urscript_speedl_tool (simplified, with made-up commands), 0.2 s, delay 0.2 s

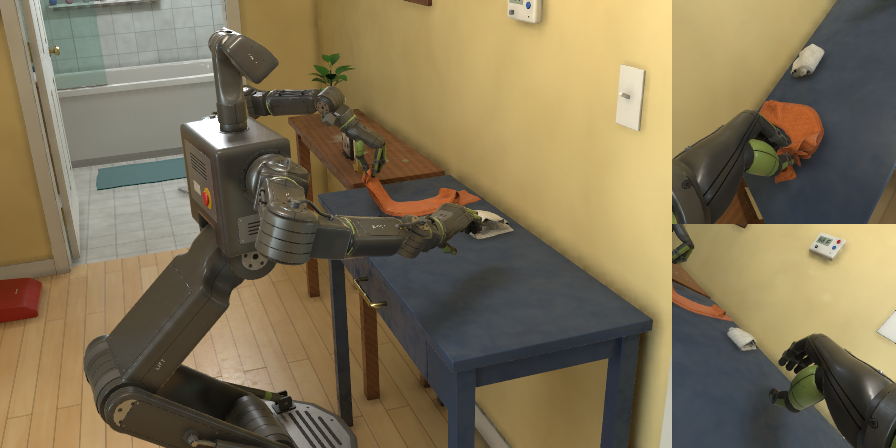R 222 652 1486, 39 77 50, 47 -64 61, 38, tips 15 20 124, 21 73 126, 4 73 125, -13 74 122, -28 76 109. L 61 656 1974, 3 100 -2, -98 3 21, 0, tips 15 -36 125, 22 -52 126, 4 -49 125, -13 -47 122, -28 -49 109. Base. Camera 896, -2 38 93, 100 5 0

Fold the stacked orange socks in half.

right: speedl(in_tool([-0.002, -0.001, 0.001, 0.00, 0.00, 0.00]), a=5)
right: rq_move(154)
right: set_thumb([0.000, 0.000, 0.000])
right: set_index([0.000, 0.000, 0.000])
right: set_middle([0.000, 0.000, 0.000])
right: set_ring([0.000, 0.000, 0.000])
right: set_little([0.000, 0.000, 0.000])
left: speedl(in_tool([-0.015, -0.192, -0.064, 0.00, -0.01, -0.54]), a=5)
left: rq_move(255)
left: set_thumb([0.000, 0.000, 0.000])
left: set_index([0.000, 0.000, 0.000])
left: set_middle([0.000, 0.000, 0.000])
left: set_ring([0.000, 0.000, 0.000])
left: set_little([0.000, 0.000, 0.000])
set_base([0.000, 0.000, 0.00])
